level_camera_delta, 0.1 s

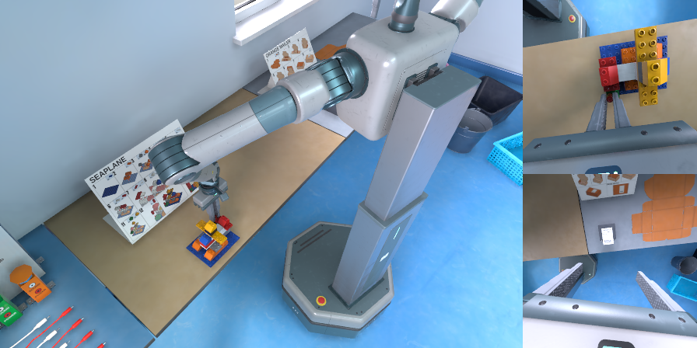R 510 619 1472, 0 100 0, 81 0 59, 128. L -178 1120 799, 0 100 0, -63 0 -78, 14. Base. Camera 1168, 0 74 67, 100 0 0

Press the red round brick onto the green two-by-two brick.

R500500500500500500500 L500501503500500500486 B500500500
